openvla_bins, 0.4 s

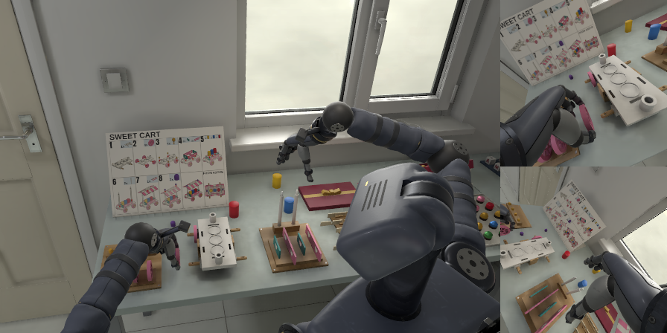R 126 7 1047, -3 85 53, -64 -42 64, 96, tips 15 -12 123, 21 106 124, 4 106 125, -13 107 122, -28 104 102. L -213 264 1075, 27 79 55, 18 52 -83, 34, tips 15 -13 124, 15 -80 125, 6 -44 63, -10 -41 57, -21 -41 52. Base. Camera 868, 2 -85 -53

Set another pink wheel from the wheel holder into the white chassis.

128 128 128 128 128 128 255 128 128 128 128 128 128 128 128 128 128 128 128 128 128 128 136 143 139 128 128 128 50 128 128 128 128 128 128 128 128 128 128 127 127 128 128 127 128 128 128
